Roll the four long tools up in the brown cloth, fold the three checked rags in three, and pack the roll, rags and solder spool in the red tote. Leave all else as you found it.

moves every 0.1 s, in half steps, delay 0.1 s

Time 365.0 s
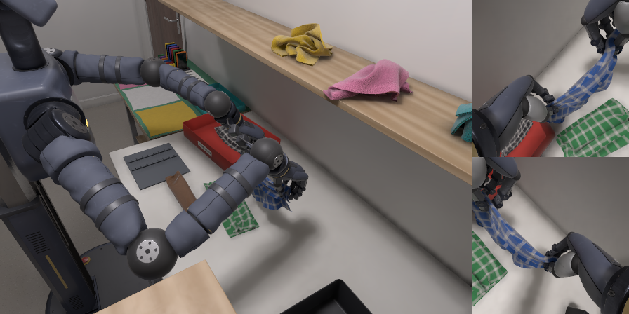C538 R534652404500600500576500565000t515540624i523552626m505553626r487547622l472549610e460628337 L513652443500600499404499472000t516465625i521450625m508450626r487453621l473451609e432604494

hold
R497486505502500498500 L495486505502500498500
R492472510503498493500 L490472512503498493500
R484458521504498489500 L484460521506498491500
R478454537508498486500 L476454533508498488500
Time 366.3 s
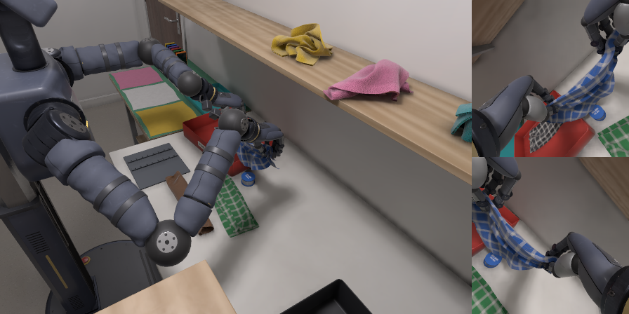C538 R523640438522597514569475568000t515540624i523552626m505553626r487547622l472549610e465635348 L500639474522597513408525469000t516464625i521450625m508450626r487453621l473451609e423598527

R485500582506498491500 L481502581507498493500e460500560
R485502582506498491500 L481500581506496491500e458500559
R487502582506496491500 L483500581506496491500
R489500583506496489500 L485500580506496491500
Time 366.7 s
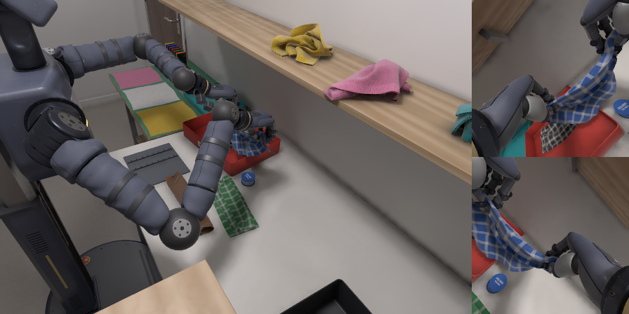C538 R520640456528594519565467568000t515540624i523552626m505553626r487547622l472549610e468641362 L496640493528594518411533468000t516464625i521450625m508450626r487453621l473451609e414598540

R489500583506496489500 L485502580504496491500
R491500583506496491500 L487502582505496493500e450498546
R493502583505496493500 L489502581505496493500
R495502582503498495500 L491500581505496493500
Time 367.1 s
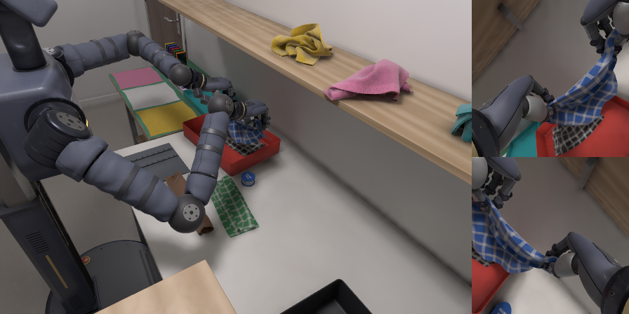C538 R518640475534591524561460568000t515540624i523552626m505553626r487547622l472549610e470645377 L493640511534591523414540467000t516464625i521450625m508450626r487453621l473451609e403599551

R497500584503498495500 L491502581
R497502584503498495500 L493502583504498497500e451496532
R499504584503496495500 L495502584504496497500
R503504583 L499502584503496495500
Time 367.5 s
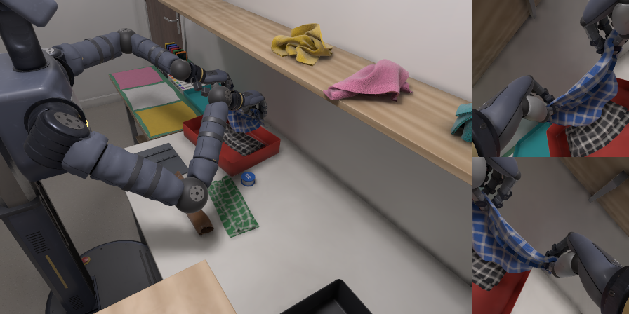C538 R518641494536589526558456569000t514540624i523552626m505553626r487547622l472549610e470645393 L492640529536590526416543466000t516464625i521450625m508450626r487453621l473451609e392599559

R507506582504498497500 L503504581
R511506581503498495500 L505508580502498498500
R516510576503496495500 L512510577503496495500e478500510
R523512567503496495500 L519514568503496495500
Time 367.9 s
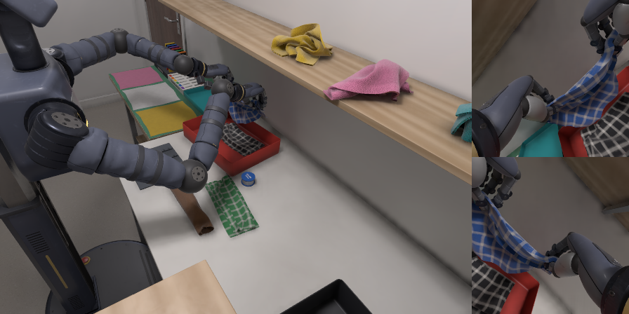C538 R519642513538588529555454569000t514540624i523552626m505553626r487547622l472549610e469643409 L493642547538588528418546465000t516464625i521450625m508450626r487453621l473451609e384601563

R529522547 L525520548
R530532531500500500500 L526532532498498502500
R526534518498500502500 L522534520
R518532509 L516530511
